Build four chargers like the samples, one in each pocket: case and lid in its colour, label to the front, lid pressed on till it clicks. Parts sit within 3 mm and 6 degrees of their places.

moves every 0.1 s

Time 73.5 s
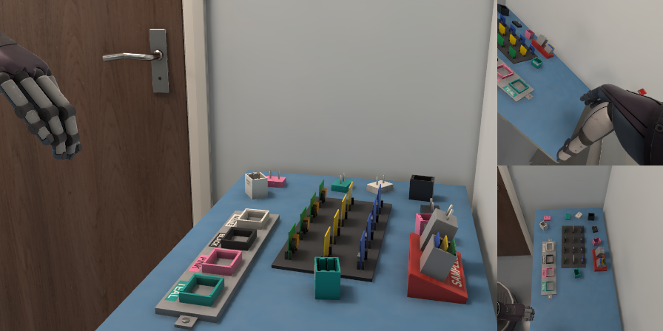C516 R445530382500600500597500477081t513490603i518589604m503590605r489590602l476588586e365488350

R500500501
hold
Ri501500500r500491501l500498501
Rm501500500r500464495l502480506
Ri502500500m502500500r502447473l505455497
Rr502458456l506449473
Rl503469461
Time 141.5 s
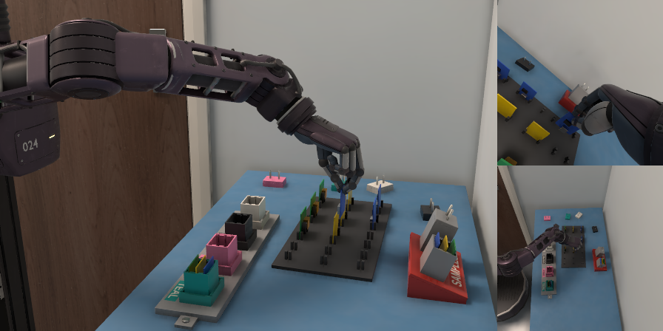C516 R535569457515599495594484469000t513536603i520543605m505543605r492534552l483534547e448517433

R445486482499499499500t506536474r500500498l500500498e464476454
R445489481499499498500e462480458
R444492481499498498500i494479488r500500498l500500498e460486460
R444496481e459493462
R444499482500499499500e458498464
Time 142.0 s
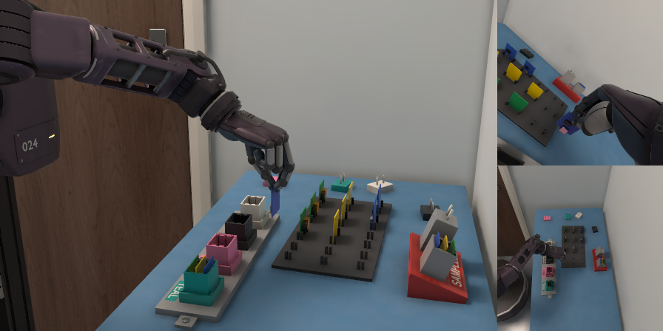C516 R505564446519598494594480471000t513536603i520543605m505543605r492534549l482534544e429509411

R449505484500499499500r500501498l500501499e461503469
R459512487499499499500
R474516492
R488514497
R496509500
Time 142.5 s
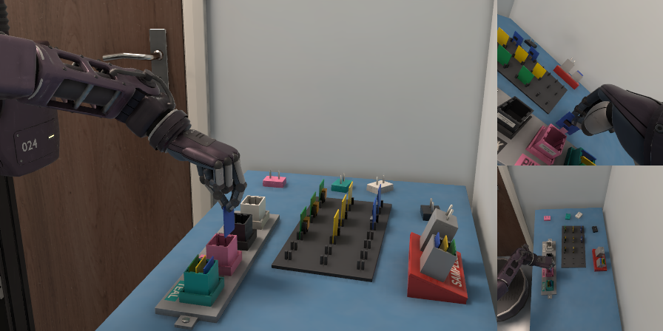C516 R491569441521598493593478472000t513536603i520543605m505543605r492535548l482535543e417512401

R499504501
hold
hold
R500501501501498500500
R500502501502497501500
R500503500502497501500
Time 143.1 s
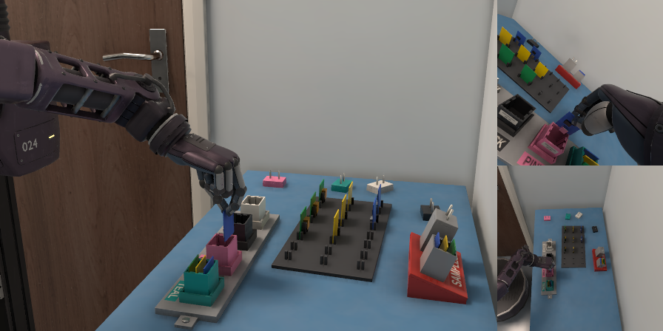C516 R491571441520598495594479474000t513536603i520543605m505543605r492535548l482535543e416513400

R500503500502497501500
R500507501
R499510501
R499515501
R500517501t505536475r499501499
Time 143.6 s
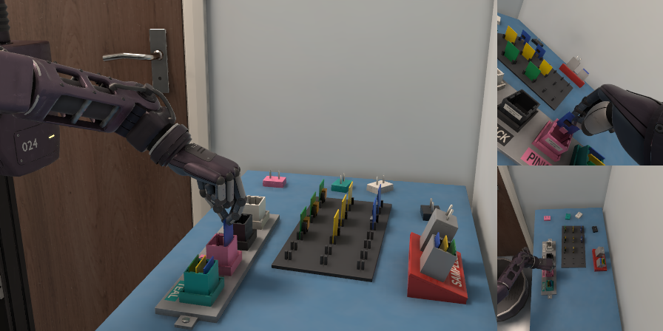C516 R491575441519598498595481476000t513536603i520543605m505543605r492535548l482535543e416516399

R500518501e505507501
R500516501e504507500
R499510501e502505500
hold
hold
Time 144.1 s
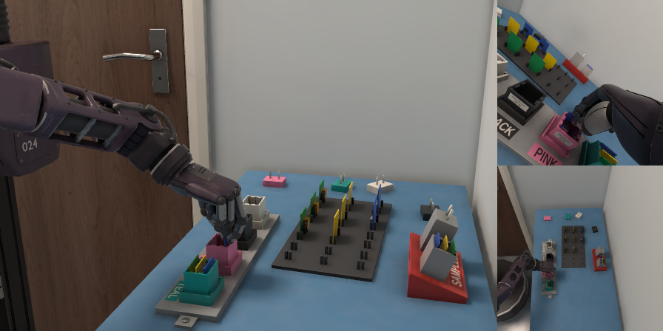C516 R491581441519598498595481476000t513536603i520543605m505543605r491536547l482535543e418519400

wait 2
Rt502520490i497489495m499490494
Rt500501500i500499500m500499500
Rt500498500i500502500m500502500
Rt500497500i501503500m499504500
hold
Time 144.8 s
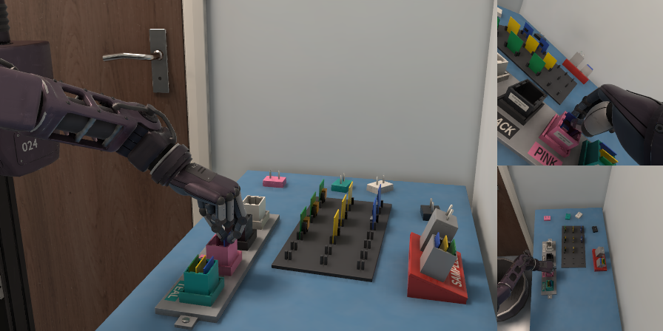C516 R491581441519598498595481476000t513533604i520546605m506545605r491536547l482535543e418519400

Ri500502500
R500495502m500502500r500500501l500500501
R500488502t500499500i500502500r501497503l500499503
R506480505t500495501i500505500m500505501r500498505
R517476510500501501500r500499503l501499504
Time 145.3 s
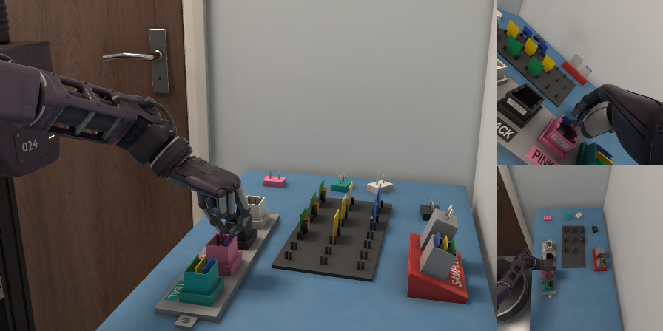C516 R491577441519598498595481476007t513530604i520549605m506549605r492534550l482534546e417517400

R529478517t500496501m500503500r500500502l501499503
R539484523499502502500r500500502l501499503
R544491526499503502500e539491535
R546496527r500500502e539496538
R546500527500503501500r500500502l500500501e537502539
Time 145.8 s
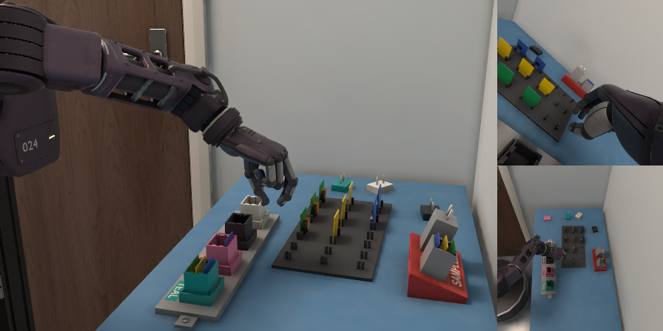C516 R510571452516599496595484472013t513526605i520552605m505552605r492534554l482533549e433511414

R545503527500503501500e535507540
R544508526499503501500
R543512525499502500500
R536515521500502500500
R524517514
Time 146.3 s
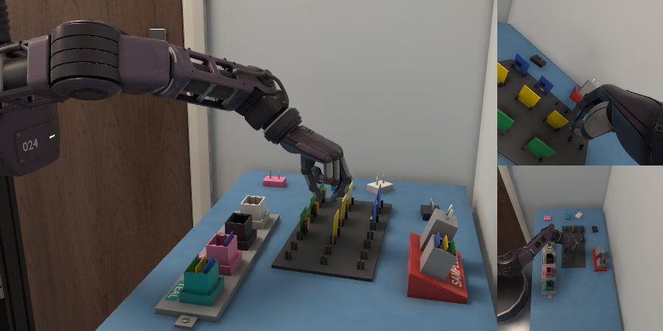C516 R531575464513599496594486468014t513526605i520552605m505552605r492533555l482533550e449518434

R512514507
hold
hold
hold
hold
hold
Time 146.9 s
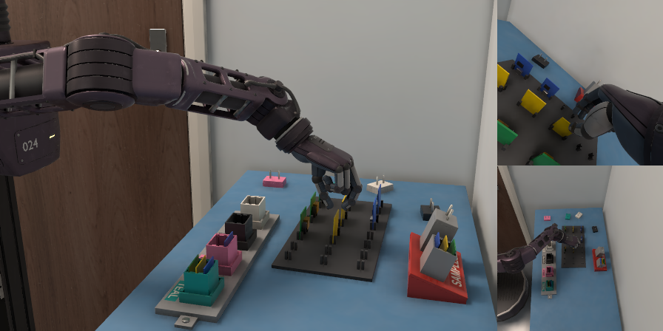C516 R534579466514599496594486468014t513526605i520552605m505552605r492533555l482533550e451522438

R499508501
R499516501t500506500i500495500m500495500
R499514501
R499506501t500506500i500495500m500495500
Rt500506500i500495500m500495500
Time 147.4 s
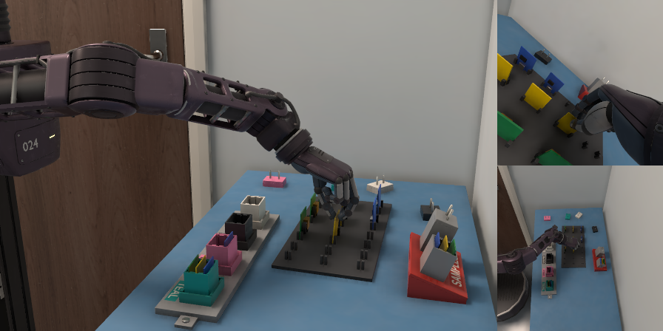C516 R534583466514599496594486468002t513532605i520547605m506547605r492533555l482533550e452525438

R499497501t500505500i500495500m500495500
R500487500t500503499m500499500e499489502
R498475500t502518492i498492496m499493495r500500499l500500499e497482500
R488467496t505533480i496485492m498486490r500500498l501500498
R477467489499500500500t507541470i495480488m498480486r500500497
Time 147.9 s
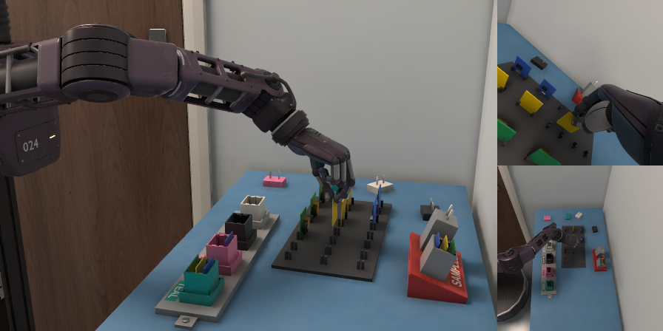C516 R532574465514599496594485468000t513537604i519545605m506545604r492533553l482533549e450519436

R466473483499499499500t507538472l501500498
R459478479499499498500i496478487r500500498l501500498
R455483478r500500498l500500498
R454487477500499499500r500500498l500500498
R453490477499498499500e463488464
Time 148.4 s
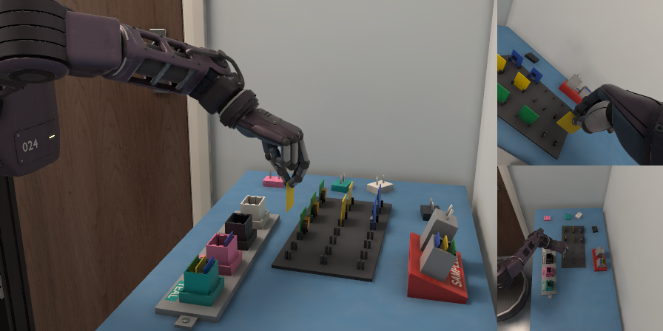C516 R514565455517598495594482469000t513537603i519545605m505545604r492533551l482533546e436509419

R452493477499498498500r500500498l500501498e461490466
R452497478
R454501478500499499500
R462508482
R472514487499499499500t506537473r500501499l500501499
